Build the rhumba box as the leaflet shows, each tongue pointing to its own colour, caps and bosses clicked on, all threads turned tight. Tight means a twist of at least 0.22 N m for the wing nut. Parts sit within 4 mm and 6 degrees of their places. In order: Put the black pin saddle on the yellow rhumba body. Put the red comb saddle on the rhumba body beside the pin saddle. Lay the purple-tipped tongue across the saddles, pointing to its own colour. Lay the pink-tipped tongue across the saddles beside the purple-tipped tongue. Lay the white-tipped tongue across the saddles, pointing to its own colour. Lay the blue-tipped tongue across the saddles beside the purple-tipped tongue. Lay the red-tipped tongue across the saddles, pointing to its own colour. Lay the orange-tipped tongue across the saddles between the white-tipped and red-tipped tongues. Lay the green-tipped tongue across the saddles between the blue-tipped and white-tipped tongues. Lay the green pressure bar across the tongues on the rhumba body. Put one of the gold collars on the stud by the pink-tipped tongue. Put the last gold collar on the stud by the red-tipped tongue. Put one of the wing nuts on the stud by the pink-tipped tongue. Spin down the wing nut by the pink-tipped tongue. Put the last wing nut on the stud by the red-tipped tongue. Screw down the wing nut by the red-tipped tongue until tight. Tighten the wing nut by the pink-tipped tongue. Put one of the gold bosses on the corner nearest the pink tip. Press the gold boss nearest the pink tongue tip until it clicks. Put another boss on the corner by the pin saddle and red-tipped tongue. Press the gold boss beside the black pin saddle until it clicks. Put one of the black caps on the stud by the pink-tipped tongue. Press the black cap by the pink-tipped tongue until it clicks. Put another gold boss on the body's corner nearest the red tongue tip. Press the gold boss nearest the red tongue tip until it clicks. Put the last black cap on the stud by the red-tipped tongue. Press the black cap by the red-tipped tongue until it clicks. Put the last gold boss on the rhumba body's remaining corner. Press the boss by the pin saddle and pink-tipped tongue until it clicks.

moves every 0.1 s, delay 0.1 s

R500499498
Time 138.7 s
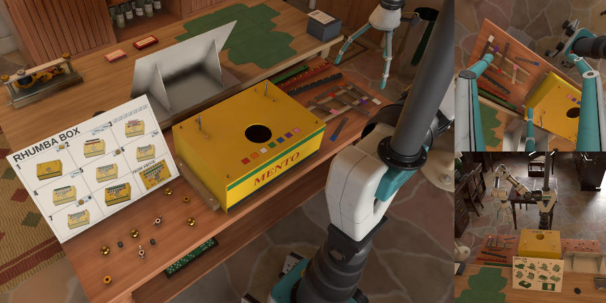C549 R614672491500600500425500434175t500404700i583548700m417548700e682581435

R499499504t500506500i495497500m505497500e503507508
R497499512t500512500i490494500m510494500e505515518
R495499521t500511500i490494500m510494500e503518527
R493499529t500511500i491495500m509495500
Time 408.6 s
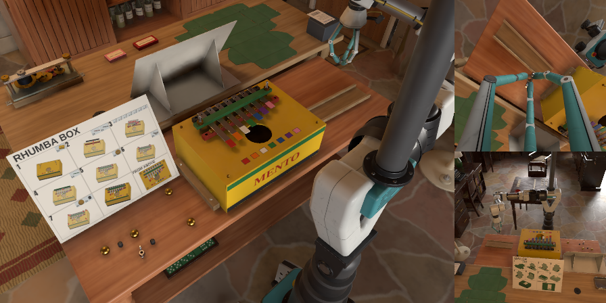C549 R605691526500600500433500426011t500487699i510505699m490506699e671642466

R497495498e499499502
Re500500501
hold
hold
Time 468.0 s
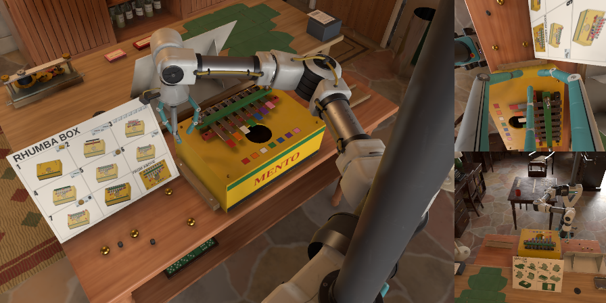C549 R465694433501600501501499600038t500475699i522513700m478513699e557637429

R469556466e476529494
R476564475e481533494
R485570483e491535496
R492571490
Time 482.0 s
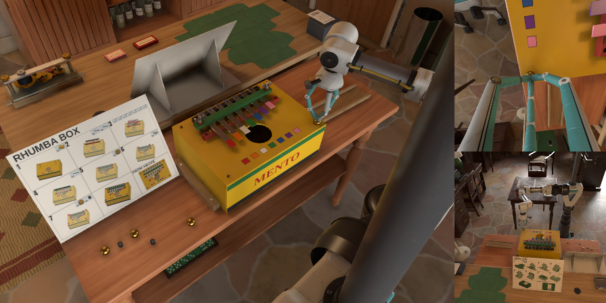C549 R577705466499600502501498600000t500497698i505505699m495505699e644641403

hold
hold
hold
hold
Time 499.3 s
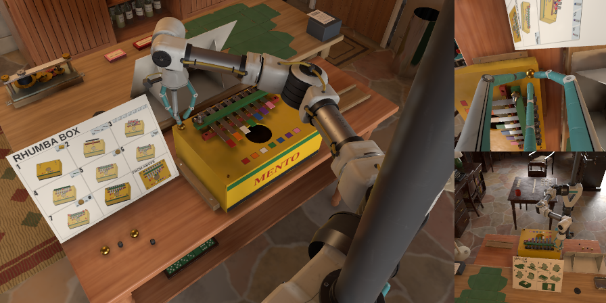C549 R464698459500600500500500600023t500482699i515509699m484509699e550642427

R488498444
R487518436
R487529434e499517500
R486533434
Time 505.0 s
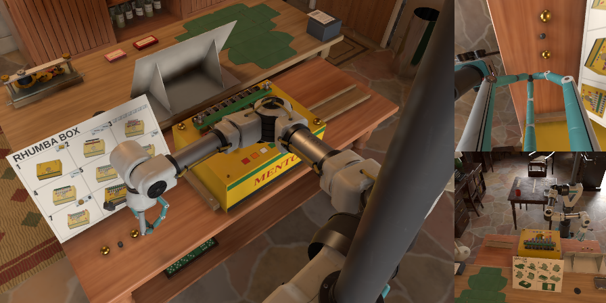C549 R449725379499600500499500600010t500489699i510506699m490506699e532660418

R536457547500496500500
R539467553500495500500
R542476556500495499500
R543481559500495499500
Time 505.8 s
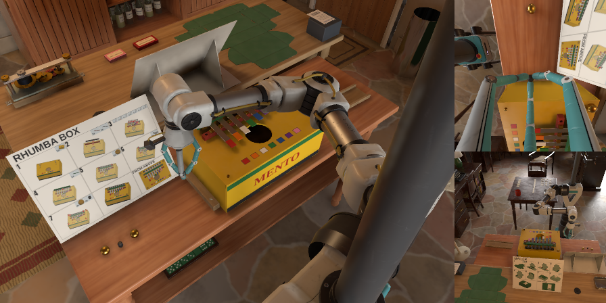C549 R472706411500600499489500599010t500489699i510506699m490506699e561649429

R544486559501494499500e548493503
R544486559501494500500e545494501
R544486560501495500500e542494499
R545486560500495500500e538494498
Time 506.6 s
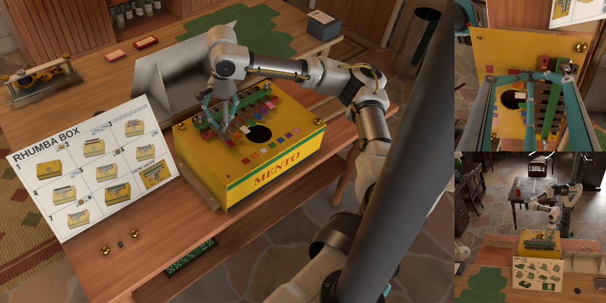C549 R500698450500600499478501597010t500489699i510506699m490506699e588644430

R544486559501495500500
R545486560501495500500
R545486560501495500500e510493498
R545486560501495499500e504491499
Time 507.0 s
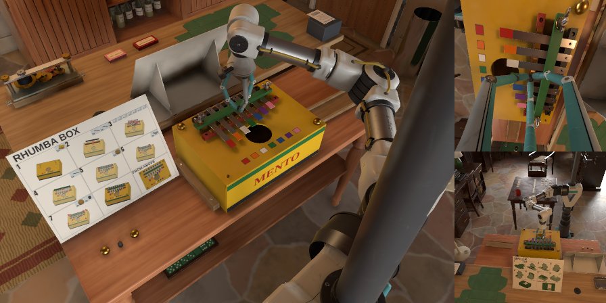C549 R512694467500600500473500596010t500489699i510506699m490506699e594643429

R545486559501495499500
R543486557501494499500
R539489551
R533493543501496500500i490496496m510495496
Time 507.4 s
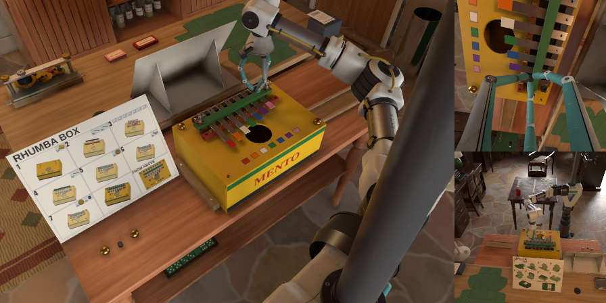C549 R527690488500600500467500594010t500489699i510506699m490506699e595640429

R523501529501497500500
R513507516
R506507506
R502504501
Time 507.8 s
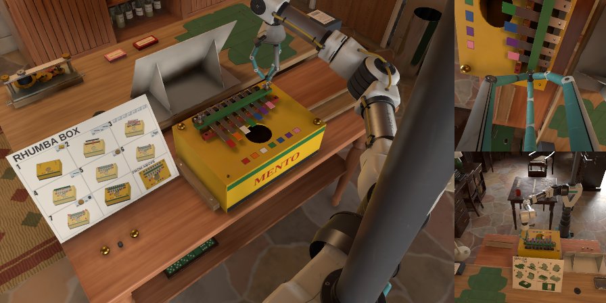C549 R536689500500600500463500593010t500489698i510507698m490506699e592639429

hold
hold
hold
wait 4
R499498497
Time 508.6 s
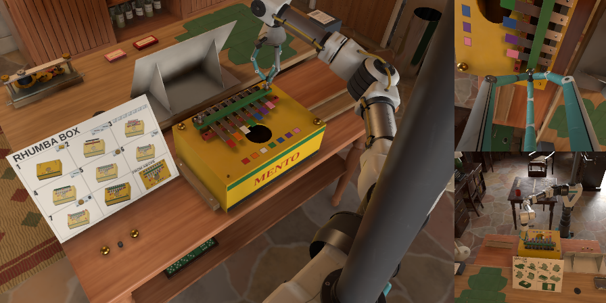C549 R537691501500600500463500593010t500489698i510507698m490506699e592640429

Ri491495497m511494496
hold
R500498498
hold
hold
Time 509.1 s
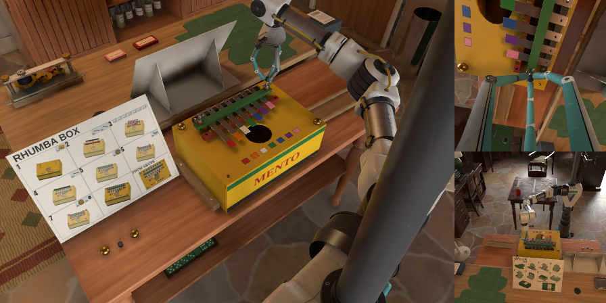C549 R536691501500600500463500593010t500489698i510507699m490506699e592640429

R500501498
R500504498499500500500
R500506498
R500507498
R500507498
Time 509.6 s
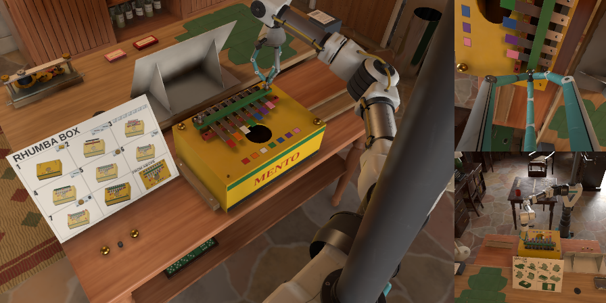C549 R536692501500600500463500593010t500489698i510507699m490506699e592640429

R500506498
R500504498
hold
hold
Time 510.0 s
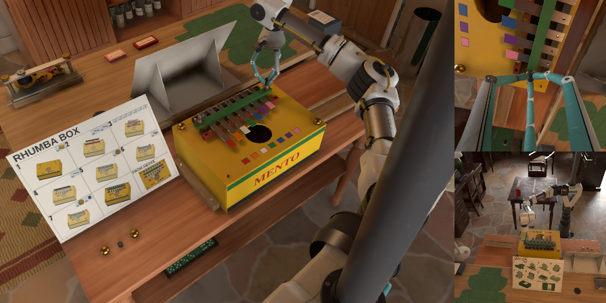C549 R536694501500600499463501593010t500489698i510506699m490506699e592641429

Rt500505499i493496498m508496498
Rt500502499i498499499m503498499
Rt500499500i501500500m499500500
Rt500499500i501501500m499500500
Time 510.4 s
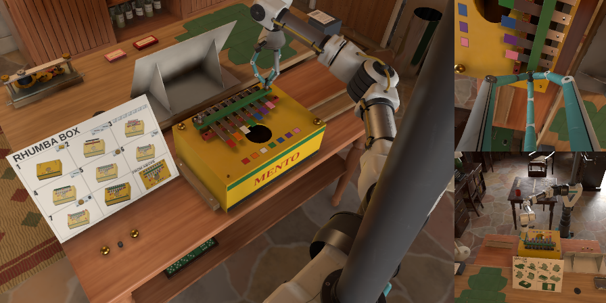C549 R536694501500600499463501593010t500489699i510507699m490507699e592641429

Rt500498500i501501500m498501500
Rt500498500i502501500m498501500
Rt500497500i502501500m497502500
Rt500498500
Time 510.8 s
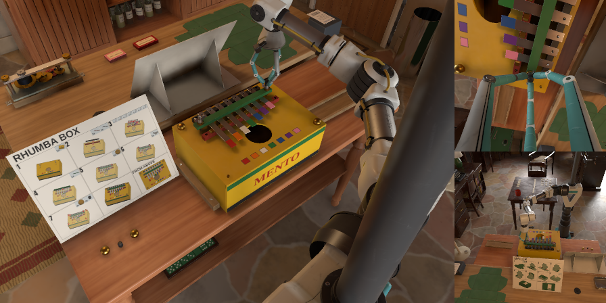C549 R536695501500600499463501593016t500486699i513508699m488508699e592641429

hold
R500494498501500501500t500499500i501500500m499500500
R500489498t500498500
R500485498i501500500
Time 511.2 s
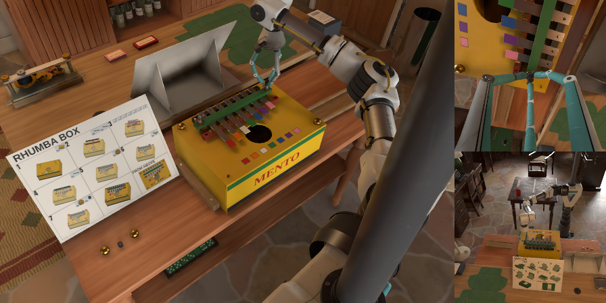C549 R536695501500600499463501593019t500485699i514508699m486509699e592641429

R499485498501500500500t500499501m499500501
R499489498t500499501
Ri501501500m499500500
hold
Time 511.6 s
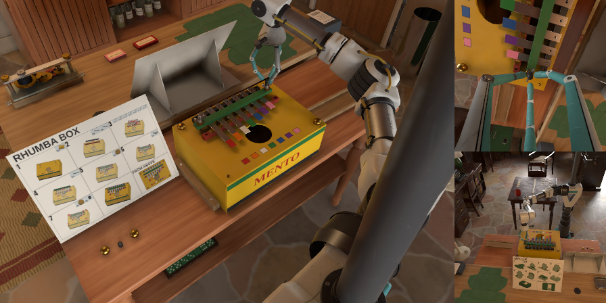C549 R536691501500600500463499593022t500482700i515509699m485509700e592640429

R500497498
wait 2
Rt500505500i497498500m504498500
hold
Rt500506500i497498501
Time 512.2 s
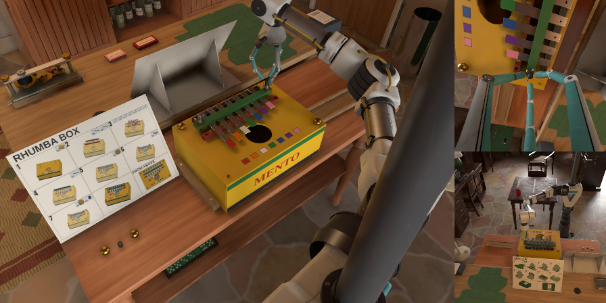C549 R536690501500600500463499593021t500484700i515509699m485509699e592640429

Rt500505500i497498500m504498500
Rt500505500i496498500m504498500
Rt500505500i496497500m504498500
Rt500505500i496498500m504498500
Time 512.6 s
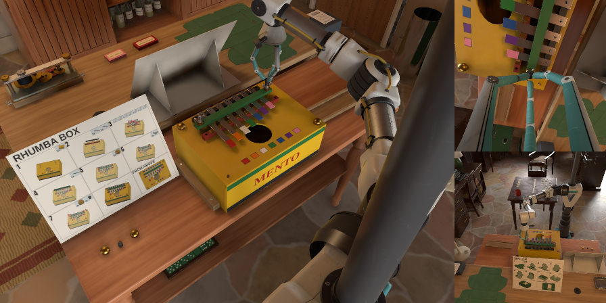C549 R536690501500600500463499593008t500491700i510506699m491506699e592640429

Rt500505500i496497500m504497500
Rt500503500i496497500m504497500
R500500499i495497500m504497500
R500502499t500505498i496497498m504497498
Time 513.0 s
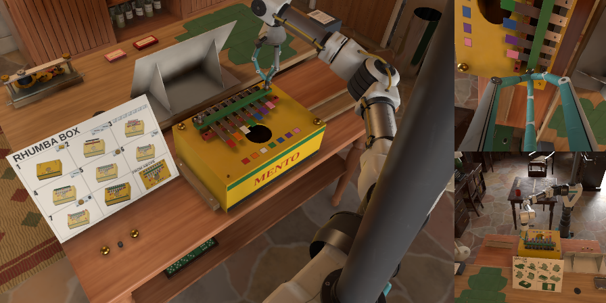C549 R536690501500600500463499593000t500495700i506504700m494504700e592640429

R499506499t500507497i493496497m506496497e497499501
R499510498m506496497
R500514498t500507498
R500520499499500500500t500510497i490494496m510493496
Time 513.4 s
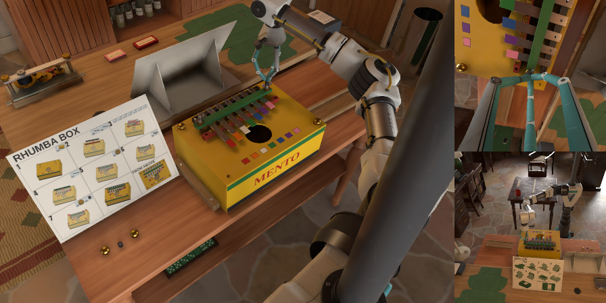C549 R536691501500600501463499593000t500496699i505504700m495504700e592640429

R499524499
R499526500
hold
R499519500
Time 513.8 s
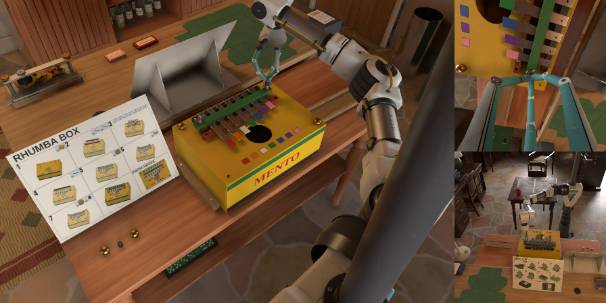C549 R537692500499600501463498593000t500498698i505505700m495506699e592640429

R499508501
R499502500
R499501500499500499500
hold
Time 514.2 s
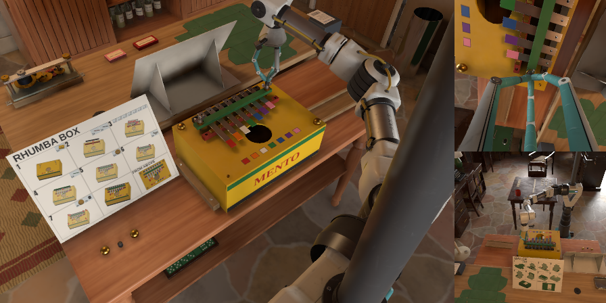C549 R536692501499600500463499593000t500497699i505505700m495505699e592640429

hold
hold
R499499498t500509497i491494496m509493496
R499495498t500502498i497497497m503497497
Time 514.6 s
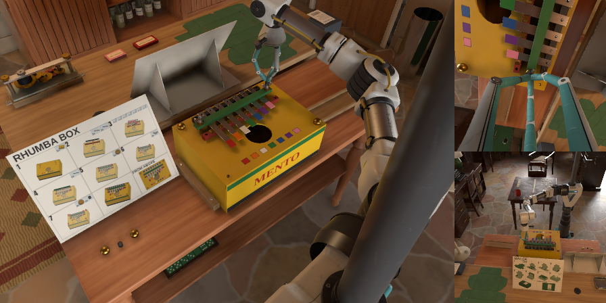C549 R536691501500600500463500593000t500497700i505504700m495504700e592640429

R499486498t500488500i508504499m492504499
R497476496t500479500i516508500m484508500
R490467486t500481501i515509501m484508501
R480466475m491505501
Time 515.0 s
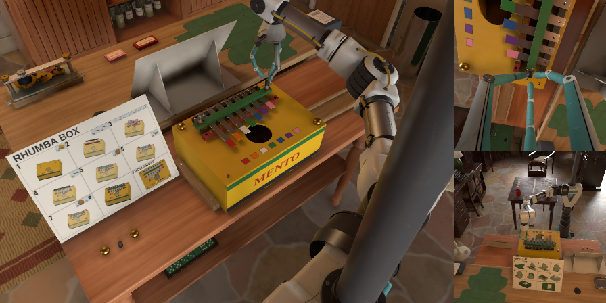C549 R536688501500600500463500593026t500480699i516510699m484510699e591639430

R468477462e498494500
R459491452i501500500e498500501
R454504446e500504500
R452510443e496507501
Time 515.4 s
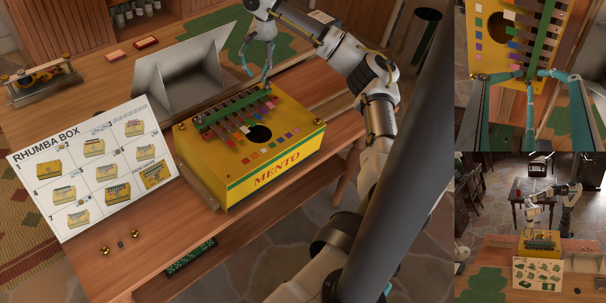C549 R526681490500600501463499593037t500475700i522513699m478513700e591636429

R451512443e494500501
R451513442e492499501
R451513442e486499502
R451513442e483503502
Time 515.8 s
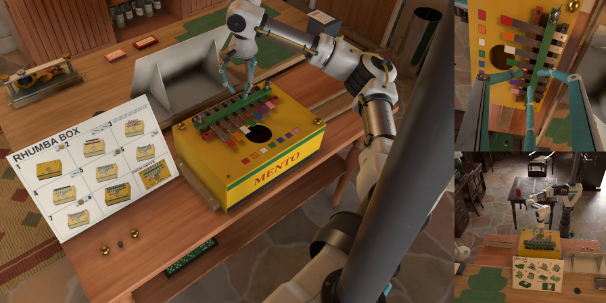C549 R513685475500600501463499593037t500475700i522513699m478513700e590637430

R451513443
R451513443
R451513443
R451513443
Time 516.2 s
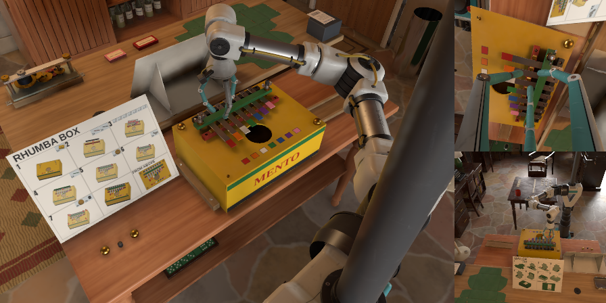C549 R496690455500600501463500593037t500475700i522513699m478513700e583638430

R451512443e466504500
R451512443
R451512443
R451513443
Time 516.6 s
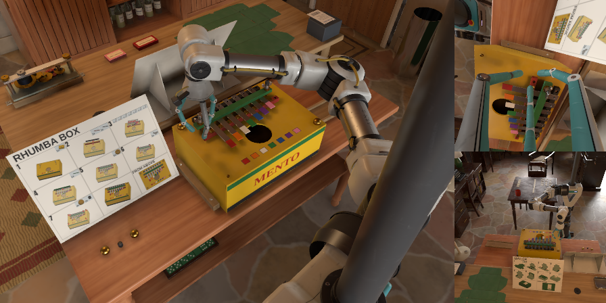C549 R480694438500600500463500593037t500475700i522513699m478513700e572639431

R451513443
R451513443e453505492
R451512443
R451513443
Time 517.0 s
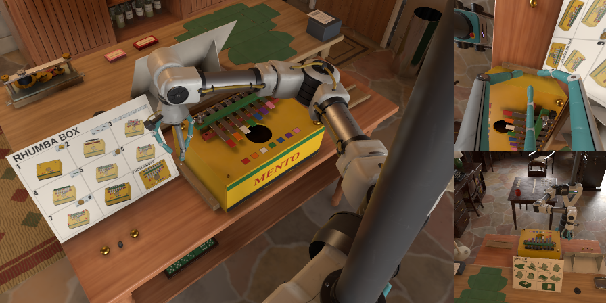C549 R465698420500600500463500593037t500475700i522513699m478513700e557641429

R451512444
R452514443
R452517444
R454524446e451511476
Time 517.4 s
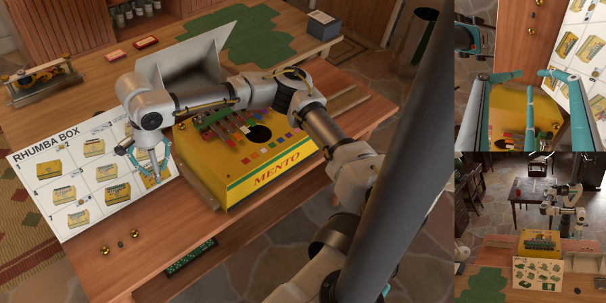C549 R450703403501600500463500593037t500475700i522513699m478513700e540642424

R458533450e456515476
R462543456e461520476
R470554464
R478561473
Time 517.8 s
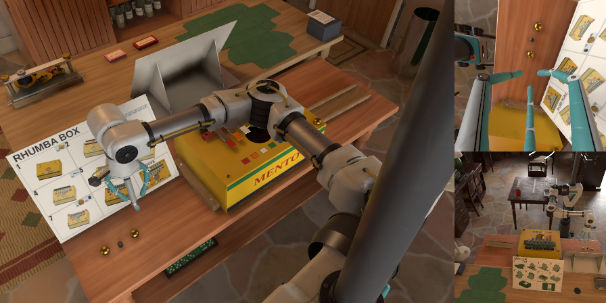C549 R437713388501600500463500593037t500475700i522513699m478513700e525646416

R487561483
R493555490
R497543495e499530493
R499530498
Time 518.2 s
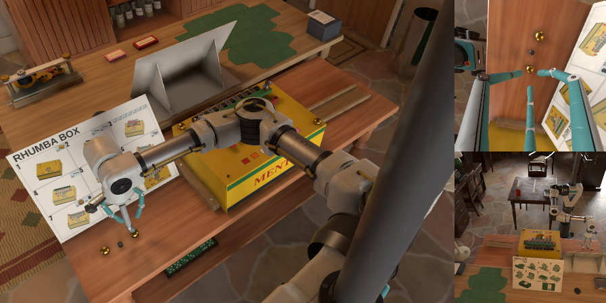C549 R432732383501600500463500593037t500475700i522513699m478513700e519656411

R500517498
hold
hold
hold
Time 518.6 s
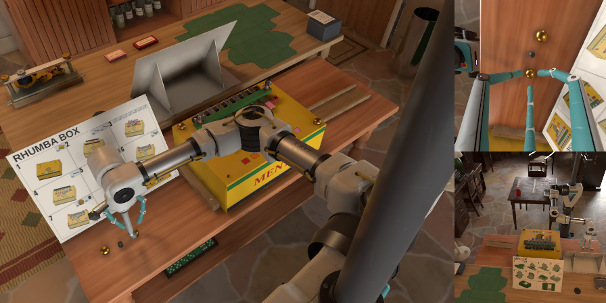C549 R432738382500600500463500593037t500475700i522513699m478513700e520662410

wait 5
R500499500
hold
hold
hold
R500506499
R500512499
R500518498
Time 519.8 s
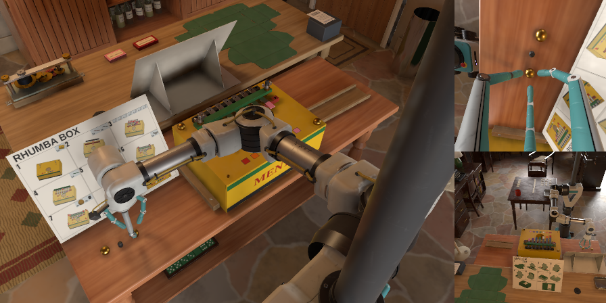C549 R432738383500600500463500593037t500475700i522513699m478513700e520662410

R499519498
R499517498
R500513499
R500507499
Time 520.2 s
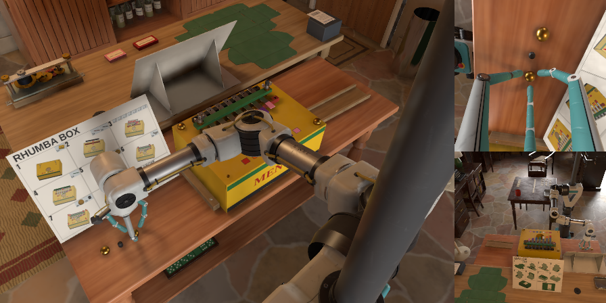C549 R432744383500600500463500593037t500475700i522513699m478513700e520665409

hold
hold
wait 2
Rt500506500i496498500m505497500
hold
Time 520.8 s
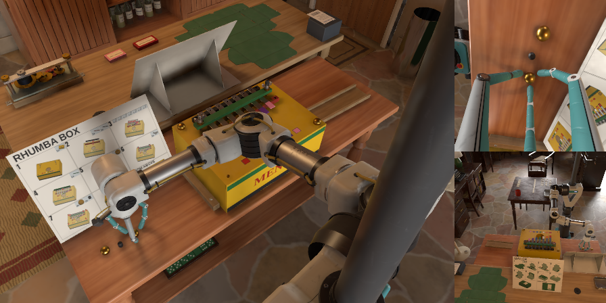C549 R432746383500600500463500593037t500475700i522513699m478512700e520666409

Rt500506500i496498500
Rt500506500i496497500m505497500
Rt500506500i496497500
R500501499t500502500i496498500m505497500
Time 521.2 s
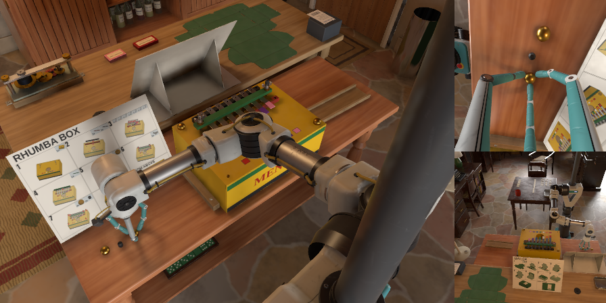C549 R432746383500600500463500593025t500481700i517510699m484509700e520666409

Rt500504499i497498499m504497499
Rt500509497i490495496m511494496
Rt500515495i484491494m517491493
Rt500515494i483490493m518489492
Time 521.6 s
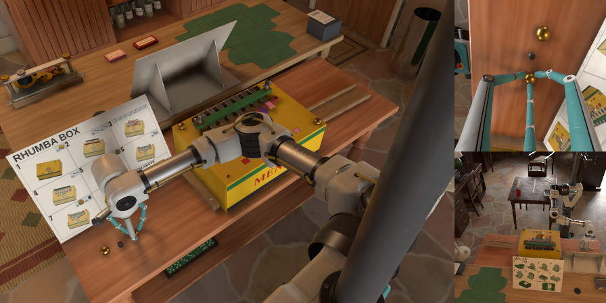C549 R432746383500600500463500593021t500483700i515509699m485509700e520666409

Ri484490494m518489493
Rt500514495m517489493
hold
hold
